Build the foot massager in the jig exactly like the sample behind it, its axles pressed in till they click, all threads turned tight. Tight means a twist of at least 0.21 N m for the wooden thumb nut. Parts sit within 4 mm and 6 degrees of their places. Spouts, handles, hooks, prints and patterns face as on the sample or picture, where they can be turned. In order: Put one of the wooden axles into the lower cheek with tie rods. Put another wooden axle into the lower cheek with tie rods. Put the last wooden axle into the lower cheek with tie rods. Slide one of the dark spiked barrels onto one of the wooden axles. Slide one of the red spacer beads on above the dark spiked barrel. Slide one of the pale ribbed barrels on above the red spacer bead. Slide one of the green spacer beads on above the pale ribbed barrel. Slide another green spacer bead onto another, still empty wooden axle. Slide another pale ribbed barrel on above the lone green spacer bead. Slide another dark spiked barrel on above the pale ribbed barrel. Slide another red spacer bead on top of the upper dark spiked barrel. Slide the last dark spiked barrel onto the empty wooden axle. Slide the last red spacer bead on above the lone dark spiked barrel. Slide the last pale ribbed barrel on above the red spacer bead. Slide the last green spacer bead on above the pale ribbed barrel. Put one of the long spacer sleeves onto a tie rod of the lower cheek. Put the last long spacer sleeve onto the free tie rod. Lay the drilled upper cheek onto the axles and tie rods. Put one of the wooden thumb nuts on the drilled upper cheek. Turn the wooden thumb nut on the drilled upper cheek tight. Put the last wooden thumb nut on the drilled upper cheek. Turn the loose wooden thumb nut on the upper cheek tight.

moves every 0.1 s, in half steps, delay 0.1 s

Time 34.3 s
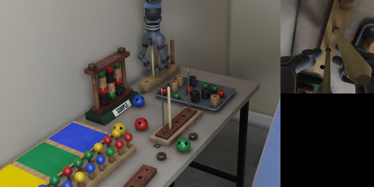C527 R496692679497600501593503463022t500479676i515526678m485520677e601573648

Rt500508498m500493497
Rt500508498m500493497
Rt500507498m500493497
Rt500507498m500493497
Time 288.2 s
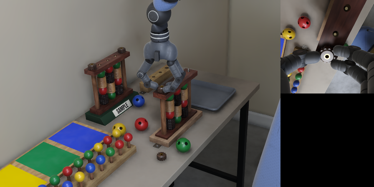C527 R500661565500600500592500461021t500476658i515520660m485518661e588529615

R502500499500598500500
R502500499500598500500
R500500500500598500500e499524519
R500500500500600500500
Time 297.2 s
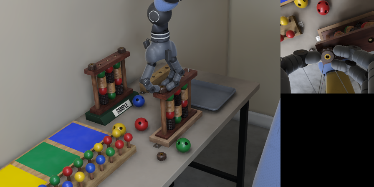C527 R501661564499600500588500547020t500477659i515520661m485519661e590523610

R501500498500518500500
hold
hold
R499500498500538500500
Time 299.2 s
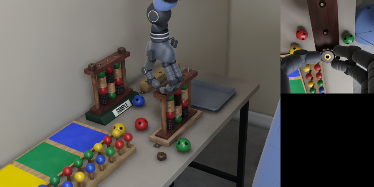C527 R500662565500600500569500428020t500477659i515520661m485519661e588531617

hold
R501500498500540500500
R502500499500576500500
R500500500500560500500e499514511
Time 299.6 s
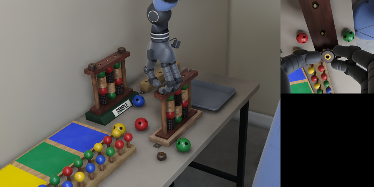C527 R501661565500600500553500415020t500477659i515520661m485519661e588532618

R499500498500524500500
hold
hold
R501500498500540500500
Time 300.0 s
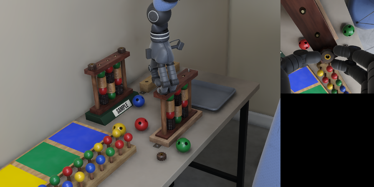C527 R501662565500600500537500407020t500477659i515520661m485519661e588533619

R502500499500578500500e498520515
R500500500500562500500
R499500498500524500500m500483490
hold
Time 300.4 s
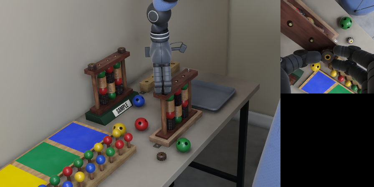C527 R501662565500600500500500400020t500477658i515520661m485519661e587535620

hold
R501500498500528500500
R501500498500550500500
R499500498500536500500
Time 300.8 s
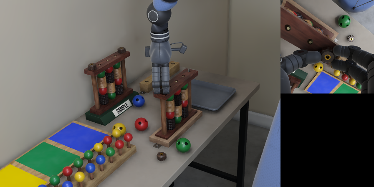C527 R501662565500600500486500401020t500477658i515520661m485520661e587536621

R499500498500514500500
hold
hold
R501500498502530499500e499502502
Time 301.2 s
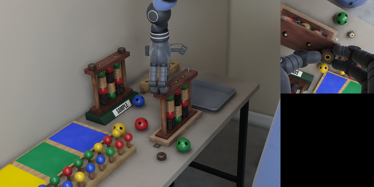C527 R501662565500600500476500403020t500477658i515520661m485520661e587538622

R501500498502552499500
R501500498500538500500
hold
R499500498501504502500
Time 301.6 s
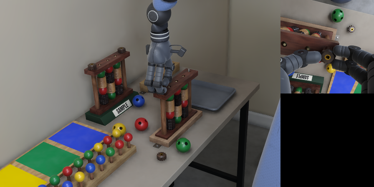C527 R501662565500600500453500412020t500477658i515520661m485520661e587538623

hold
hold
R501500498500528500500t500517491m500482489
R501500498500552500500e497508505
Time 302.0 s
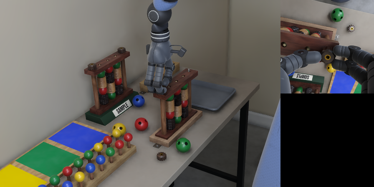C527 R501662565500600500451500413020t500477658i515520661m485520661e587539623

R499500498500540500500
hold
hold
R499500498500530500500
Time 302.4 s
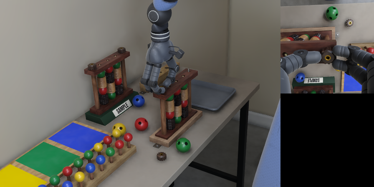C527 R501662565500600500434500425020t500477658i515519661m485521661e587539624

R499500498500554500500
R499500498500540500500
R499500498500516500500t500517492i500487492m500478488
hold
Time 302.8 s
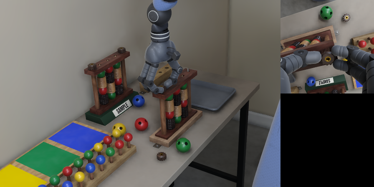C527 R501661565500600500418500443020t500477658i515517660m485522661e586541625

hold
Rt500513494i500491494m500483491
Rt500504498i500497498m500494497
Rt500499500i500501500m500501500
Rt500498500i500502500m500502500
Rt500496500i500504500m500503500
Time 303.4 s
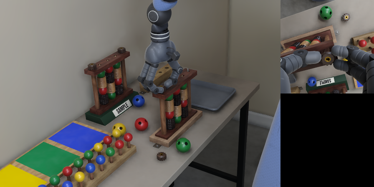C527 R501662565500600500417500444021t500477658i515517660m485524661e586541625

Rt500495500i500505500m500504500
Rt500493500i500512500m500507499
Rt500496500i500513500m500504499
Ri500508500
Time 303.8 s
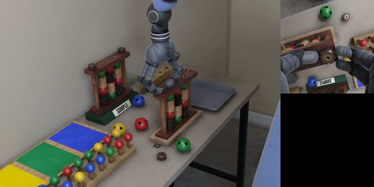C527 R501662565500600500417500445035t500470658i515526660m485529661e587541625

Ri500501500m500499500
hold
R501494498i500498500m500499500
R501492498500494500500
R499494496502464499500e502490493
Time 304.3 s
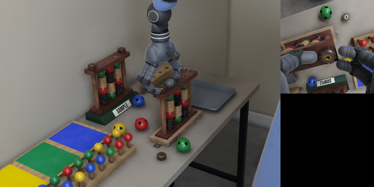C527 R501661565500600500417500445038t500469658i515530660m485529660e587541625

R497498497502432499500
R499500496500418500500e504486491
R499500498500420500500
R499498498502450499500
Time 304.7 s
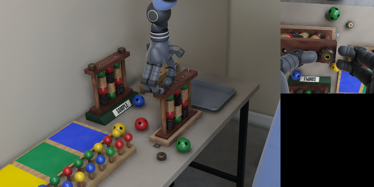C527 R501661565500600500447500415037t500469658i515529660m485529660e587538623

hold
R499498496500498500500
hold
Rt500504501i500496500m500496500
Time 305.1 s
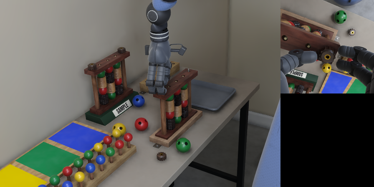C527 R500661565500600500467501406037t500469658i515529660m485529660e587537622

Ri500495500m500495500
Rt500504500i500495500m500495500
Rt500503500i500495500m500495500
Rt500503500i500495500m500495500
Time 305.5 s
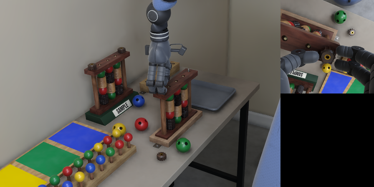C527 R500661565500600500467500406029t500473659i515525660m485525660e587537622

Rt500503500i500495500m500495500
Rt500498500i500495500m500495500
Rt500499500i500499500m500499500
Rt500507496i500495497m500494497
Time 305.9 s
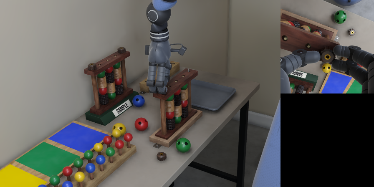C527 R500661565500600500467500406023t500475659i515520661m485520661e587537622

Rt500515492i500490494m500490494
Rt500519490i500486492m500485492
hold
Rt500519490i500483491m500483491
hold
R501500498
R501506498i500483491
R501512498500504500500
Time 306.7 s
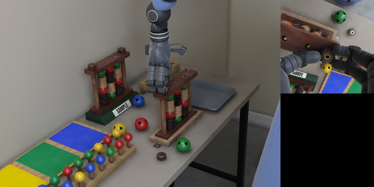C527 R500661565500600500467500406021t500476658i515520660m485520661e587537622

R501512498500526500500
R499512498500546500500e494516510
R499504498500538500500
R499498498
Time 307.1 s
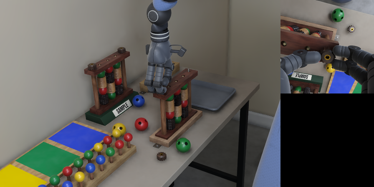C527 R500661565500600500451500413021t500477658i515520660m485520660e587538623

R499498498
hold
R501498498
hold
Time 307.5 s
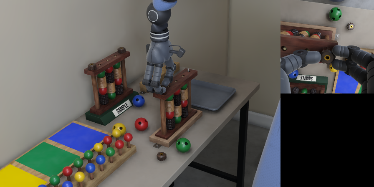C527 R500661565500600500446500416020t500477658i515519660m485520661e587538623

R499498498
Rt500511495i500491496m500489495
R499496498t500502499i500498499m500498499
Rt500499500i500501500m500501500
Rt500497500i500503500m500503500
R499496496t500496500i500504500m500504500
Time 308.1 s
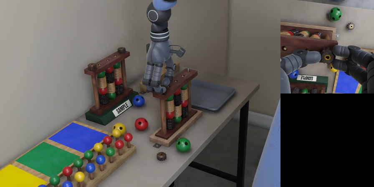C527 R501661565500600500445500416022t500476658i515520660m485521661e587538623

Rt500494500i500508500m500507500
R501492498t500494500i500509499m500508499
R501480498i500507500
R500466494i500504500
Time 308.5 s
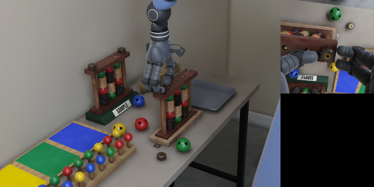C527 R501660565500600500445500416036t500470658i515528660m485529661e587538623

R499450488500498500500t500499501
R499446480500490500500e511472480
R496460468500476500500
R496480460502468499500
